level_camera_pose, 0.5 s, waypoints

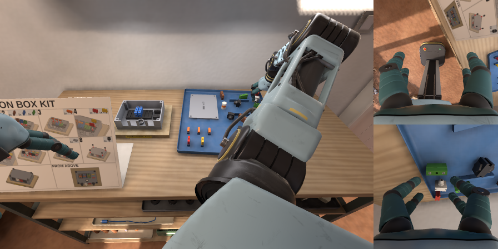R 366 477 665, 9 94 33, -97 0 26, 54, tips 19 -35 131, 19 35 131, -19 35 131, -19 -35 131. L -280 277 145, 0 100 0, 51 0 86, 112, tips 19 66 131, 19 -66 131, -19 -66 131, -19 66 131. Base. Head -59 45. Camera 543, 0 71 70, 100 0 0
R592619416509594533403500526054t500500500i500500500m500500500r500500500 L430569286500600500551500586112t500500500i500500500m500500500r500500500 B500500500 E500500

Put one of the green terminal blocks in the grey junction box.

R591625416509594533404500527055
